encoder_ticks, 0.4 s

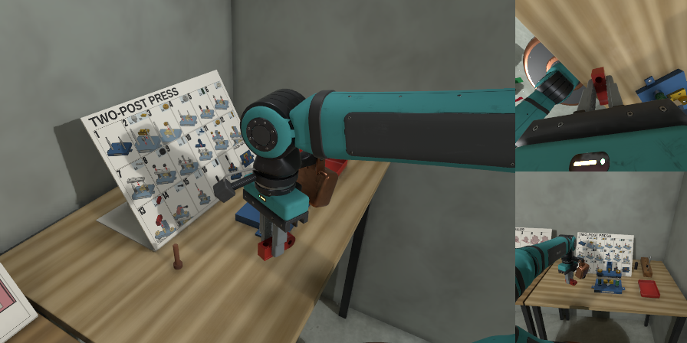R joints 17 -31 132 0 79 112, 331 -83 106, 0 0 -100, 78 -63 0, 19. Camera 245 383 530, 20 -84 -51, -97 -24 1
2244,1700,3552,2050,2942,3321,19

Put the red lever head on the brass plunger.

2298,1710,3492,2046,2989,3035,0
